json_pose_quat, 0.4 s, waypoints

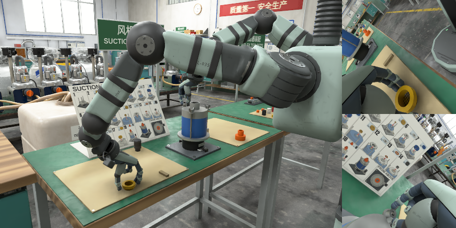R 554 9 188, 1 1 -100, 97 -22 0, 2, tips 3 30 102, 15 52 105, 5 37 62, -8 33 55. L 415 392 16, 0 0 -100, 4 100 0, 49, tips 13 -9 104, 20 -70 105, 5 -70 105, -8 -34 55. Base. Camera -164 769 416, 70 -67 -26, -69 -73 1
{"right": {"position": [0.554, 0.009, 0.188], "rotation": [0.003, -0.782, -0.623, -0.007], "gripper": 0.002, "thumb": [0.003, 0.030, 0.102], "index": [0.015, 0.052, 0.105], "middle": [0.005, 0.037, 0.062], "ring": [-0.008, 0.033, 0.055]}, "left": {"position": [0.415, 0.392, 0.016], "rotation": [0.001, 0.019, 1.000, -0.002], "gripper": 0.049, "thumb": [0.013, -0.009, 0.104], "index": [0.020, -0.070, 0.105], "middle": [0.005, -0.070, 0.105], "ring": [-0.008, -0.034, 0.055]}, "base": [0.000, 0.000, 0.000]}

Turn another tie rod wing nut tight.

{"right": {"position": [0.546, 0.010, 0.217], "rotation": [0.000, -0.720, -0.694, -0.006], "gripper": 0.014, "thumb": [0.020, 0.020, 0.105], "index": [0.011, 0.056, 0.105], "middle": [0.005, 0.036, 0.063]}, "left": {"position": [0.414, 0.391, 0.017], "rotation": [0.002, 0.019, 1.000, -0.001], "middle": [0.005, -0.069, 0.105]}, "base": [0.000, 0.000, -0.001]}
